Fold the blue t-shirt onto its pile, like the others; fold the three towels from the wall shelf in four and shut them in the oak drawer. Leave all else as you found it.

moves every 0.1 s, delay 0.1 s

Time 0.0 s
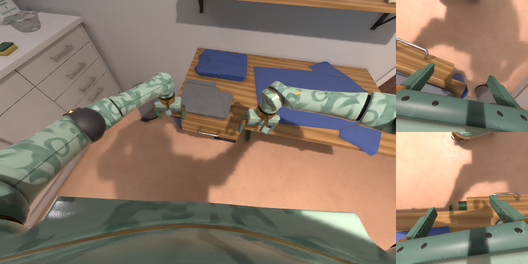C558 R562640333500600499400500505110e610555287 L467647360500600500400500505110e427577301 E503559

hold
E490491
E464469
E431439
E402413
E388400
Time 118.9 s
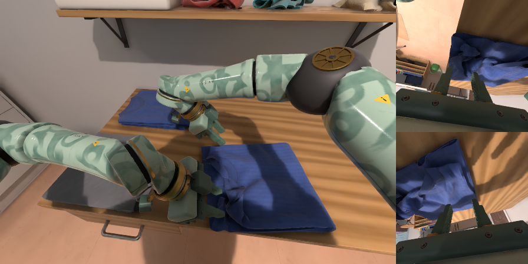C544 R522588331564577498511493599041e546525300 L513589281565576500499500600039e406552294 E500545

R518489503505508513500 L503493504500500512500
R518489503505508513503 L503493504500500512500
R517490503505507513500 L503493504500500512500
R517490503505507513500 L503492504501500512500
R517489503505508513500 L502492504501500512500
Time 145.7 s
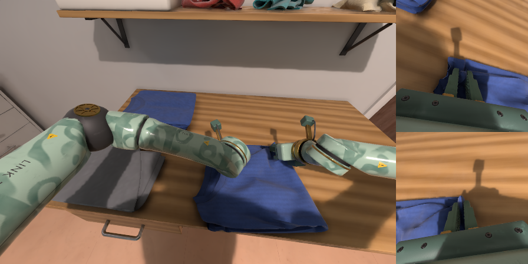C544 R571606334493575566599500511010e631542258 L520608335503575566600495501014e448549302 E500545

L504504500499500500493
L505504499499501500494
L505504499499501500494
L505504499499500500495
L503504499499500500495
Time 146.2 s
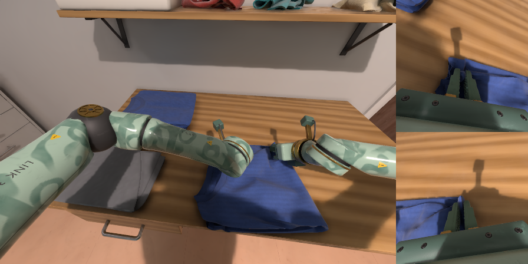C544 R571606334493575566599500511010e631542258 L521608335503575566600495501010e450549302 E500545

L502504499499501500495
hold
hold
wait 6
R500493498501500501500 L500495497501500501500
R501486495502500501500 L500487494502500502500
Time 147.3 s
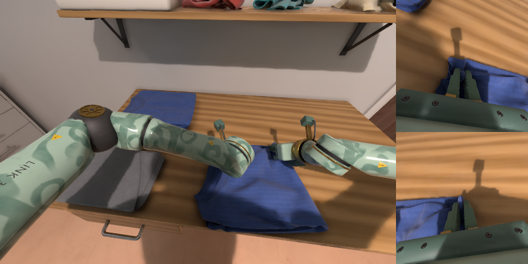C544 R571606333493575566599500511010e631542258 L522608335503575567600495501010e450549302 E500545

R501483494503500500500 L501481493503500503500
R500483494503500500500 L500479493504500503500
R500483494503500501500 L500479494504500502500
R500484494503500501500 L500480495503500502500
R500490496 L500487496
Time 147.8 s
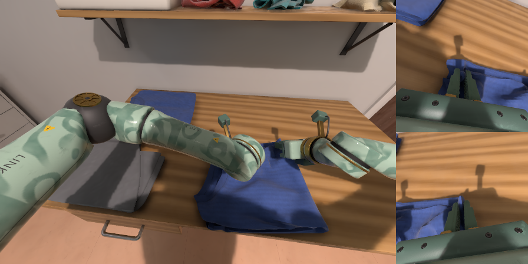C544 R571597330492571570599501511010e633541253 L522598331500570571600499500010e452543302 E500545

hold
R500499500 L500500500501500500500
L500500500
hold
hold
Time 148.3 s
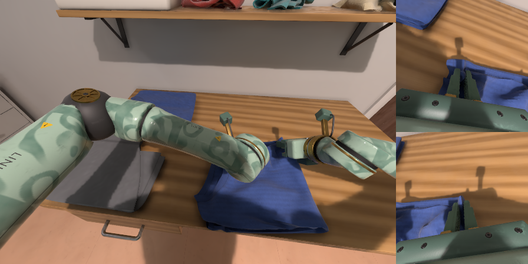C544 R571595330492570570599501511010e634540251 L522596331500569572600500500010e453541302 E500545

hold
L499499500
hold
hold
L500500500
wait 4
R498488502503500500500e498493502 L497487502501500500500
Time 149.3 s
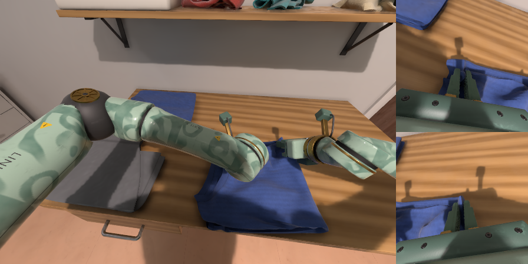C544 R571596330492570570599501511010e634540251 L522596331500569572600500500010e452541302 E500545

R497475505505500500500e498488502 L494474505503500500500
R496469506504500500500 L493469506504500500500
R497469506504500500500 L494470506504500500500
R497469506504500500500 L494470507504500501500
R497468506504500500500 L494469506504500501500
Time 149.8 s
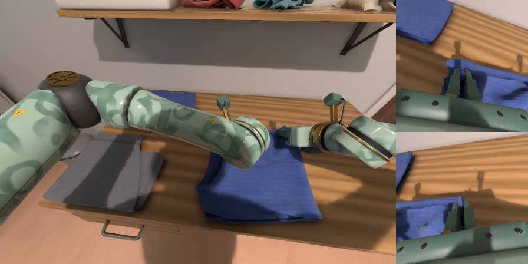C544 R570582333492565575599500511010e634536252 L519582334500565576600500500010e449534302 E500545

R497469507504500500500 L494469506504500500500
R497469507504500501500 L493470506504500500500
R497469506504500501500 L494470506505500500500
R496469506505500500500 L494470505505500500500
R493470505505500500500e496487506 L491470505504500500500
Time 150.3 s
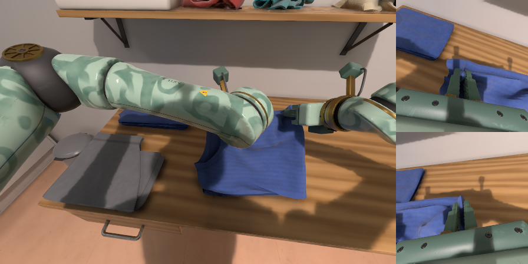C544 R568565337491559580599500511010e633532252 L516566337500559581600500500010e445525301 E500545

R489472504504500500500 L488471504504500501500
R487471503504500500500 L487472503504500501500
R488472503504500501500 L488472503504500500500
R488472503504500501500 L488472504504499500500e487491497
R488472503504500500500 L488472503504500500500
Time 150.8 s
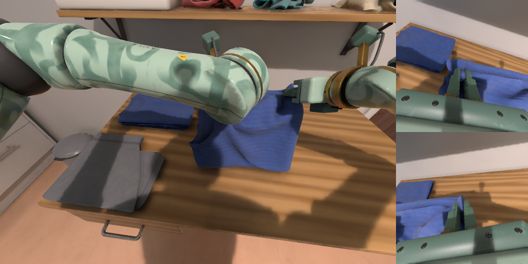C544 R562550339491553584599500511010e631526257 L510550340500553585600500500010e439516299 E500545

R488471503504500500500 L487473503504500500500
R487472502504500500500 L487472503504500500500
R487472502504500500500 L488472503504500500500
R487473502504500501500 L487473503504500501500
R482481499503500501500 L482481499503500501500
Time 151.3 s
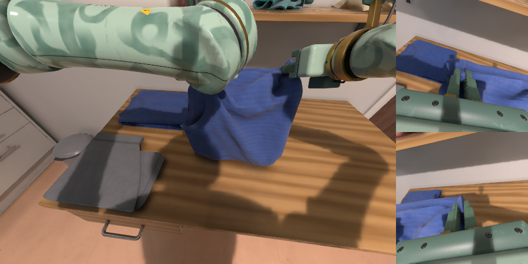C544 R555535341491547588599500510010e626519262 L503536342500547588600500500010e431511297 E500545

R476489496503500500500e487484512 L477489496502500500500
R473493495 L474493495502500500500
R474494494501500500500 L474494494
R475493494 L474493494501500500500
R474493494501500500500 L474493494501500500500
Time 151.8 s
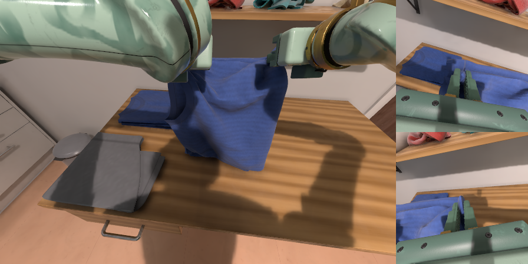C544 R543530339491543590599500510010e618510268 L490530339500543590600500500010e420509294 E500545

R473494494502500500500 L474494494501500500500
R474494494 L474494494501499500500
R475493494501500500500 L475494494502499500500
R476494494501500500500 L477494494
R484496496 L485496496
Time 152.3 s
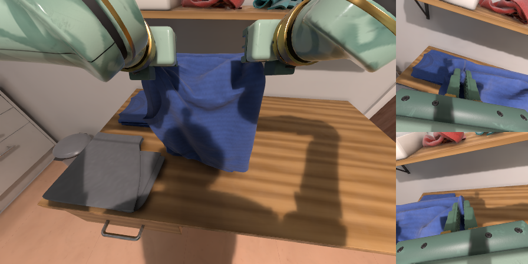C544 R529527337491541591599500510010e607503276 L476527336500541591600500500010e406510288 E500545

hold
hold
hold
hold
hold
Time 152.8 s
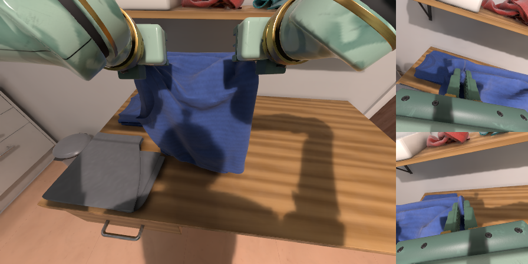C544 R526526336491541591599500510010e603501278 L474526336499541591600500501010e402510286 E500545

hold
hold
hold
hold
hold
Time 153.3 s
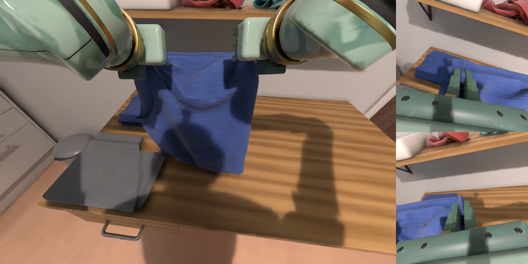C544 R526526336491541591599500510010e603501278 L474526336499541591600500501010e402510286 E500545

hold
hold
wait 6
B500501500
B502506499
L499499499500501500500 B506513496
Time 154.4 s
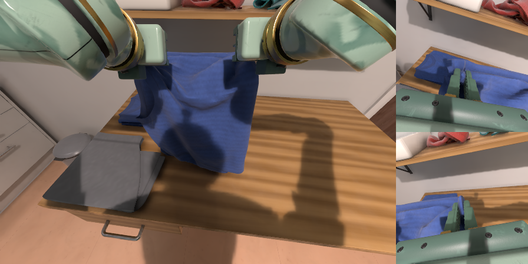C544 R526526336491541591599500510010e603501278 L474526336499541591600500501010e402510286 E500545

B510522494
R498500501500500500500 B513530492
B516536490
B518541489
B520545488
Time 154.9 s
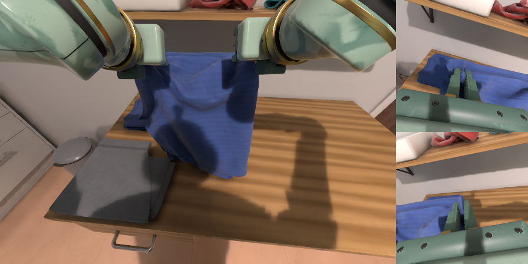C544 R526526336491541591599500510010e605501277 L474526336500541591600500500010e403511285 E500545

B521548487
B522550486
B522550486
B521548487
B519544488
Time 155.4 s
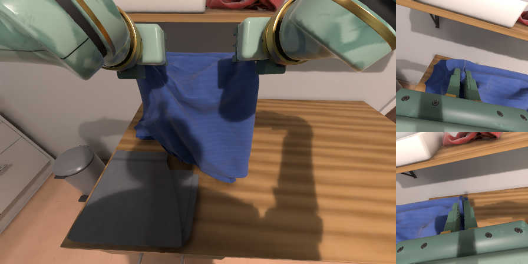C544 R526526336491541591599500510010e605501277 L474526336500541591600500500010e404511285 E500545

L501499499 B517539489
B515534491
B512528493
B508519495
B505511497
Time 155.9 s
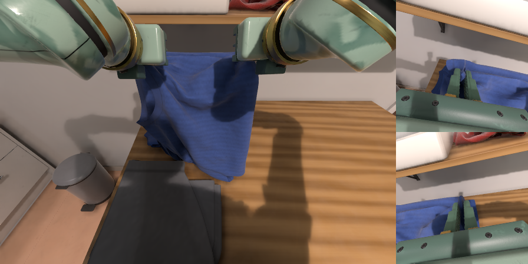C545 R526526336491541591599500510010e605501277 L474527336500541591600500500010e403511285 E500545

hold
hold
hold
hold
hold
hold
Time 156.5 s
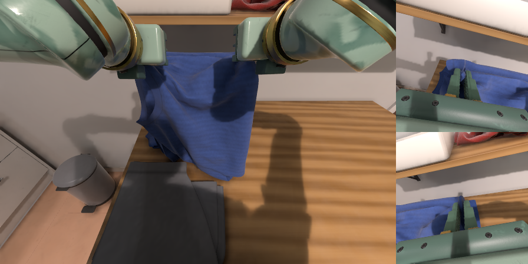C544 R526526336491541591599500510010e603501278 L474526336500541591600500500010e402511286 E500545

hold
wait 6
R500504508 L500504508
R500510517 L500509516
R500513521 L501512521
R500511520501500500500 L501512520501500500500
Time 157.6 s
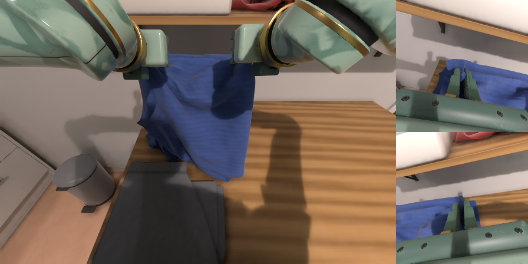C544 R526529341491541591599500510010e603503279 L474529341500541591600500500010e402513288 E500545

R501510519 L500511519
R501511519501500500500 L500510519501501500500
R500512520 L501511520501501500500
R500511520501500500500 L501511519
R501510519 L500511519501500500500
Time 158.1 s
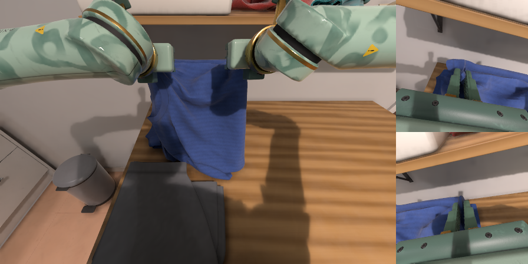C544 R526536352491540591599500510010e602510284 L474536352500540592600500500010e403522291 E500545

R501510519501500500500 L500511519
R500511519e495508506 L501510519
R500511518e496506505 L501510518
R500506511 L500506510
hold
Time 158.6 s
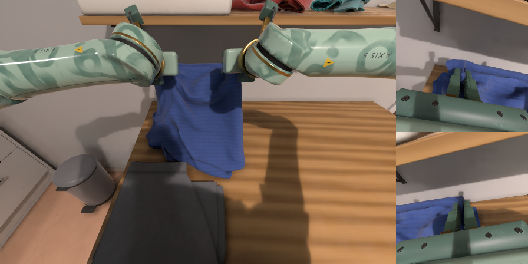C544 R526542363491539591599500510010e599515287 L474542363500540592600500500010e405527293 E500545

hold
hold
hold
hold
hold
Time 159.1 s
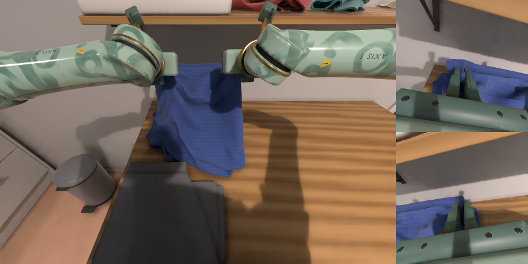C544 R526542363490539591599500510010e599515288 L474542363500540592600500500010e405528293 E500545

hold
hold
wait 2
R500491490 L500491491
R500483482 L500483483
R500479478 L500478478
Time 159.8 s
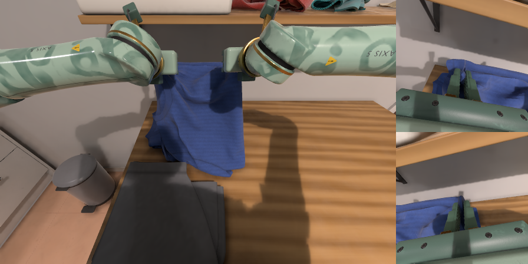C545 R526540360490539591599500511010e600514287 L474540360500539592600500500010e405527293 E500545

R500479479 L500479478
R500480480 L500480480
R499480479 L500480480
R499480479 L500480480
R500480479 L500480480
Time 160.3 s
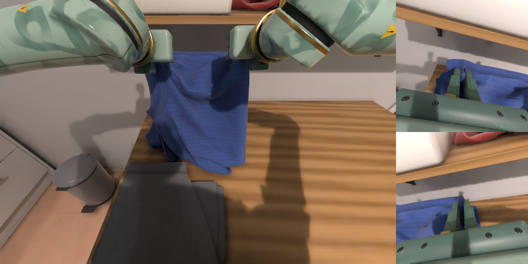C544 R526529350490539592599500510010e602507282 L474529349500539592600500500010e403519291 E500545

R500478481 L500479481
R500477483499500500500 L500477483499500500500
R500477483498500500500e499484489 L500476484498500500500
R500477483498500500500 L501476484498500500500
R500477483498500500500 L500477483498500501500
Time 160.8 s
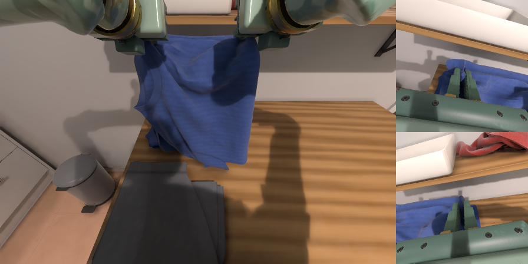C544 R526517340490541591599500511010e602500277 L474517340500541591600500500010e403510287 E500545

R500477484498500500500 L500477483
R500476484498500499500 L500476484498500500500
R500476483498501499500 L500477484
R500477483498501500500 L500477483498500500500
R500477483498500500500 L500477483498500500500
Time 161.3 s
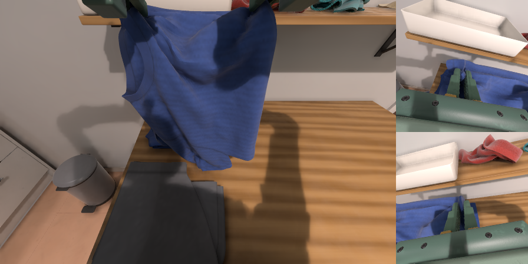C544 R526505331491544589599500510010e602493272 L474505331500544590600500500010e404499281 E500545

R501479483498500500500 L501478483498500500500
R500481482497500500500 L500481483497500500500
R500483482497500499500 L500482483496500500500
R500484484497500499500e496494496 L500484484
R500490489e497498500 L500490489498500500500
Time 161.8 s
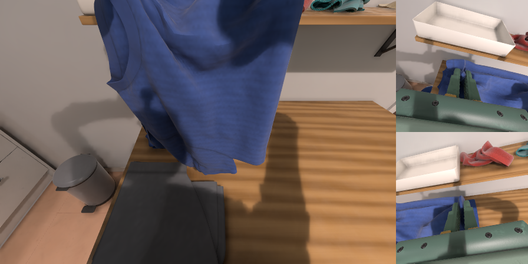C544 R526494322491549587599500510010e601487266 L474494322500549587600500500010e406490274 E500545

hold
R500499500 L500499500
hold
hold
hold
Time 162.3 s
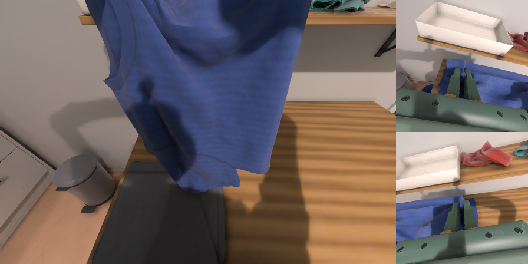C544 R526493321491550586599500510010e600486266 L474492321500550587600500501010e406488272 E500545

hold
hold
hold
L500499498
hold
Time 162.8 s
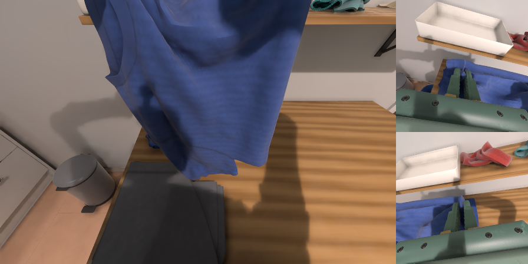C544 R526493321491550586599500510010e600486266 L474492321500550587600500501010e406488272 E500545

B500499500
B498496500
B496492500
B493487500
B491481500
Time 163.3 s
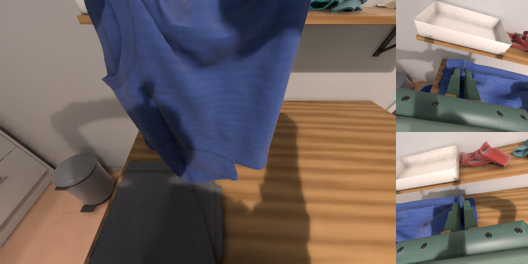C544 R526493321491550586599500510010e599486266 L474492320500550587600500500010e405488272 E500545

B488476500
B486472499
B484468499
B483465500
B481461500
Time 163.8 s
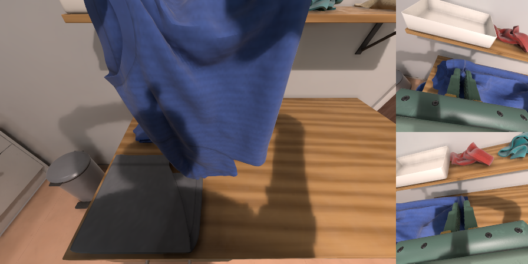C544 R526493321491550586599500510010e598486267 L474492320500550587600500501010e404488273 E500545

B479458499
B477455499
B477453500
B476451500
B476450499
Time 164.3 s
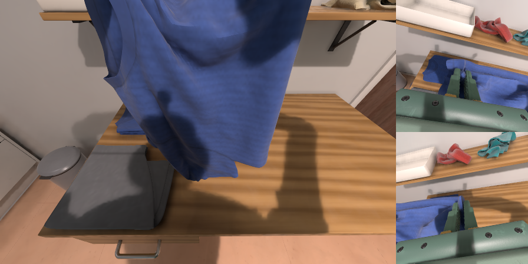C544 R526492321491550586599500510010e597486268 L474492320500550587600500501010e403488274 E500545

B475450499
B475450499
B475450500
B476451500
B477453499
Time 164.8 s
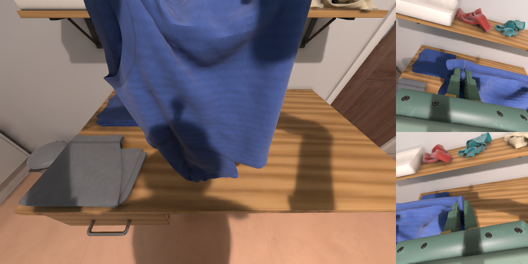C544 R526493321491550586599500510010e597486268 L474492320500550587600500501010e403488274 E500545

B478454499
B479457499
B480460500
B482464500
B484467500
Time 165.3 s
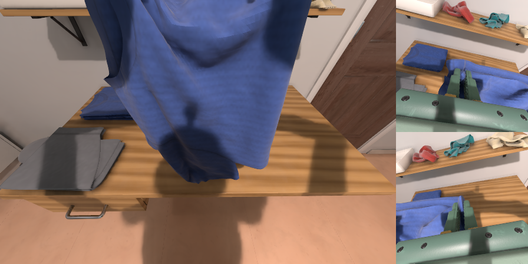C544 R526493321491550586599500511010e598486267 L474492320500550587600500501010e404488273 E500545

B486471499
B488476499
B490481500
L498500500 B492485500
B495490500
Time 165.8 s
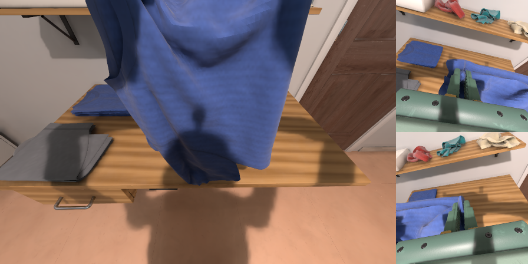C544 R526493321491550586599500511010e599486267 L474492320500550587600500501010e405488273 E500545

B498495500
hold
hold
hold
hold
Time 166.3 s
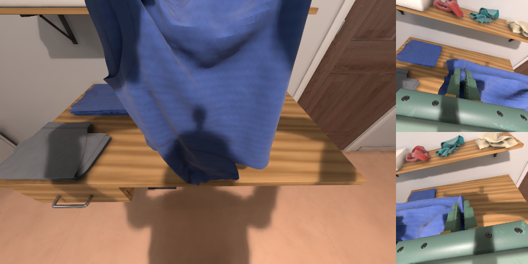C544 R526493321491550586599500510010e600486266 L474493320500550587600500501010e406488272 E500545

hold
hold
hold
hold
E500502
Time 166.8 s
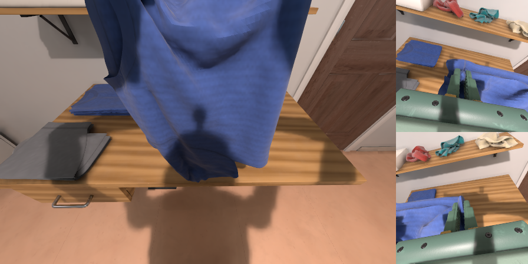C544 R526493321491550586599500510010e600486266 L474492320500550587600500501010e406488272 E500545

E500516
E500533
E500542
E500532
hold
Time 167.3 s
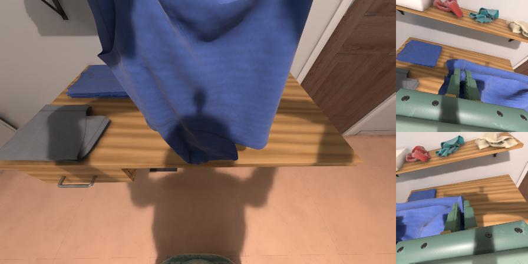C552 R526490322491550586599500510010e600484268 L474490322500550587600500501010e406485274 E500552

hold
hold
hold
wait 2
R501507486495500499500 L500507485495500500500
R501515473489500499500e500502502 L500514472489500500500
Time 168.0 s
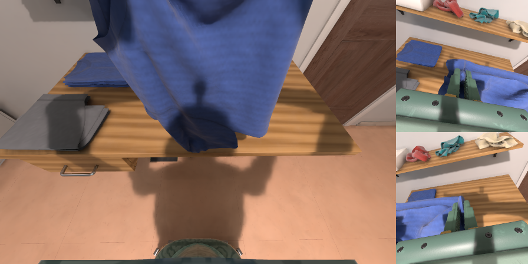C554 R526490322491551586599500510010e600483268 L474490322500551586600500501010e406484274 E500554

R501517466486500499500e500502503 L500516465487500500500
R501518469487500499500 L501518468487499500500
R501522480492500499500 L500522480492499500500
R501526492 L500526491
R500529498 L500528498
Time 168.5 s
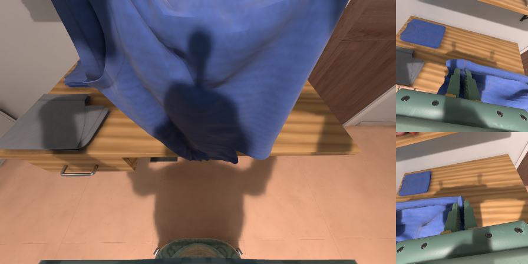C554 R527501309492565575599500511010e600484269 L475501308499565576600500501010e405480268 E500554

R499528498 L500528498
R500527497 L500528497
R500527499 L500526498
R500524509 L500523508
R500519518 L499520518
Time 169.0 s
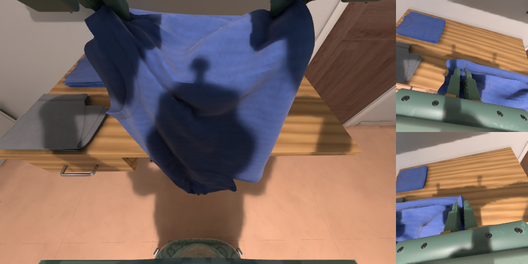C554 R527516308492566575599500511010e602490273 L475516308499565576600500501010e403484272 E500554

R500518522501500500500 L499518522501501500500
R500517522502500500500e502510507 L500517522502501500500
R500517522502500500500e502509506 L500517521502500500500
R500517522 L500517521502500500500
R500517522501500500500 L500518522
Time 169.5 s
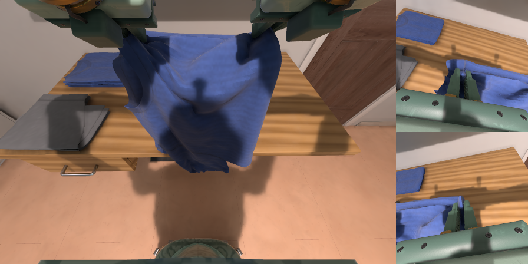C554 R526526321492564576599500511010e603496278 L474526320499564577600500501010e403493281 E500554

R500517522502500500500 L499518522501501500500
R500517522 L499517522502500500500
R500517522502500500500 L500517521502500500500
R500518521501500500500 L500519521
R500520521499500500500 L500520521499501500500
